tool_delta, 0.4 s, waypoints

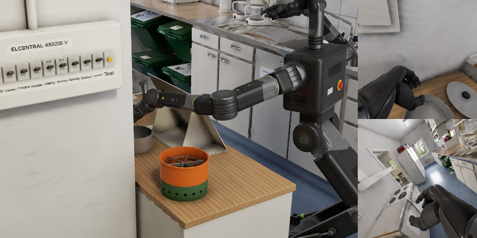R 443 518 2770, -92 33 -21, -24 -5 97, 22, tips 15 20 124, 16 71 125, 6 43 74, -10 41 66, -22 39 59. L -240 859 2099, -29 78 56, 89 0 46, 26, tips 15 -24 124, 21 -65 125, 4 -66 125, -12 -66 122, -28 -68 109. Base. Camera 1782, 0 37 93, 100 -1 0

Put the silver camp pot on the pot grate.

R500499499500500500499t500501500i499502500m500500500r500499500l501500500 L497500505500500500495t500495500i500502500m500501500r500500500l500500500 B500500500
